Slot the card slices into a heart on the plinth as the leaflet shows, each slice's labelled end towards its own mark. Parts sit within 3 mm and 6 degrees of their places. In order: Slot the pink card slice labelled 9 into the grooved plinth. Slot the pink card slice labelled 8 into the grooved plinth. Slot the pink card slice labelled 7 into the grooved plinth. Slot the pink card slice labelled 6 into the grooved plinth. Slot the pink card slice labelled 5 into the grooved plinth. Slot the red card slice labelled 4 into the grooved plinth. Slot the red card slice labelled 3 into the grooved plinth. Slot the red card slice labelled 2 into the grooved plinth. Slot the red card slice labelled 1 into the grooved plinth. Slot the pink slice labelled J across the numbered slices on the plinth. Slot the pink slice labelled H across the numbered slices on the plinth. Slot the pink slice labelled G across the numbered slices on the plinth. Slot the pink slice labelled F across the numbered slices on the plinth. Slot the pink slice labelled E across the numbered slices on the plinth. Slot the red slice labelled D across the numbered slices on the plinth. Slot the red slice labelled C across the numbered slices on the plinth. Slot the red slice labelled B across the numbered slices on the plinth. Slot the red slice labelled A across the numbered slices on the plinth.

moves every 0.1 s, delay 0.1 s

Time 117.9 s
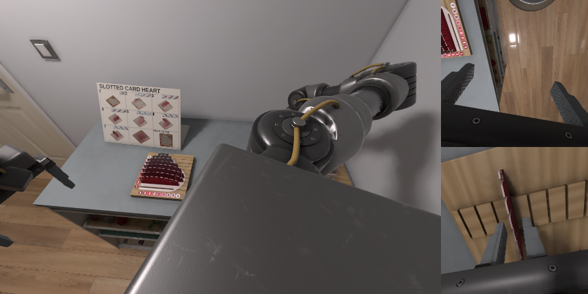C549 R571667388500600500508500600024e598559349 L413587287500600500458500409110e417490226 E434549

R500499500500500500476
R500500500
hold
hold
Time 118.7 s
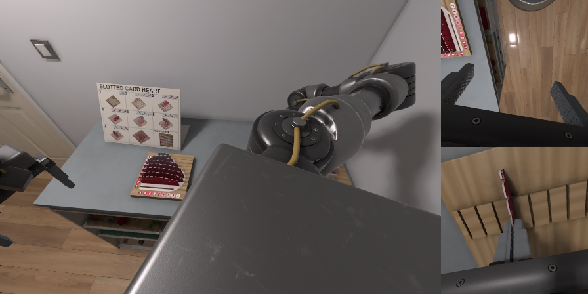C548 R571667388500600500509500600001e598559350 L413586287500600500459500409110e417489226 E434549

R500497500
R500494500
R500491500
R500489500
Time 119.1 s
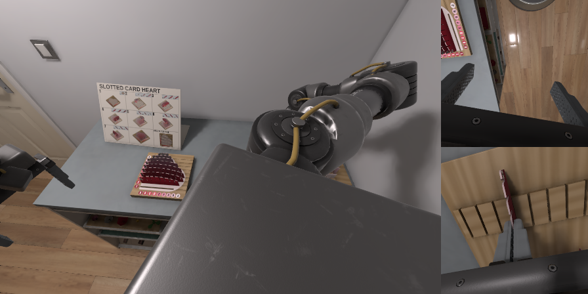C548 R571666388500600500509500600001e598558349 L413586287500600500459500409110e417489226 E434549

R500483500
R498476499
R487468496e504486495
R473464492e502487499
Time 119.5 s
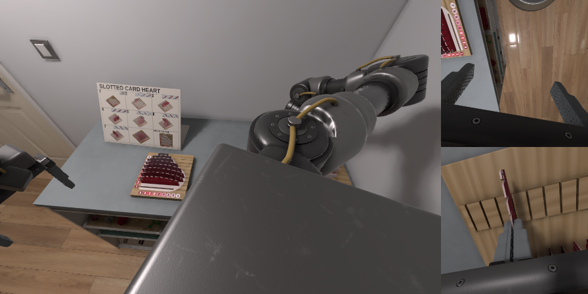C549 R570658388500600500509500600001e599554348 L413586287500600500458500409110e417490226 E434549

R455470487e495493508
R443483483
R434492482
R433497481500500500500
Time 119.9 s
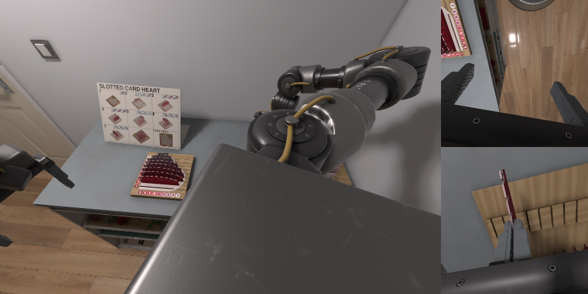C548 R552648383500600500509500600001e597551351 L413586287500600500459500409110e417489226 E434549

R433499481e461506540
R434499480e455508541
R434498480
R433498480
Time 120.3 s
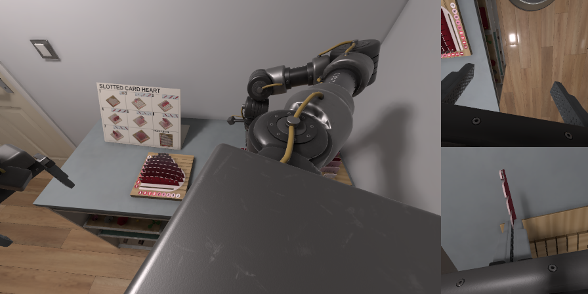C548 R526648375500600501509499600001e583553366 L413586287500600500459500409110e417489226 E434549

R434498481
R434498481
R434498481
R434498480
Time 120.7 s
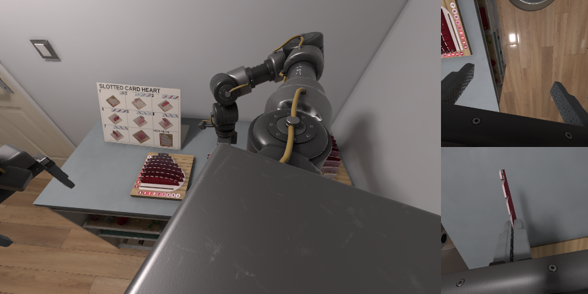C548 R500647368500600500509500600001e557554381 L413586287500600500458500409110e417489226 E434549

R433498480e419500515
R433498480
R433498481
R435498480
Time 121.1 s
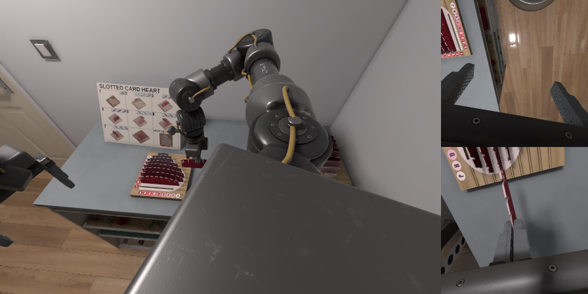C548 R474646360501600500509500600001e525554388 L413586287500600500459500409110e417489226 E434549

R435498480e427492490
R434498480e427488485
R437498482
R442498483
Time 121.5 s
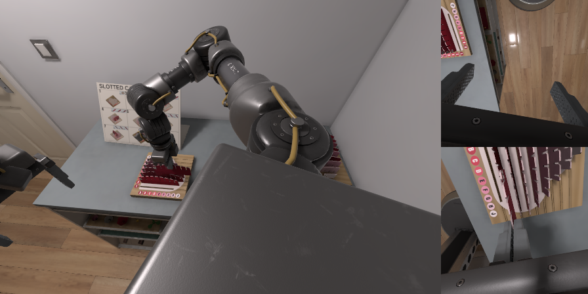C548 R448646353501600500509500600001e496552384 L413586287500600500458500409110e417489226 E434549

R454499486
R467499490
R483499495
hold
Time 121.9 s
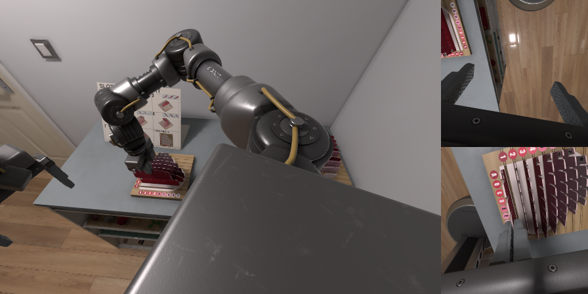C548 R431645348501600500509500600001e479552378 L413586287500600500459500409110e417489226 E434549

hold
hold
hold
R499509500500500499500
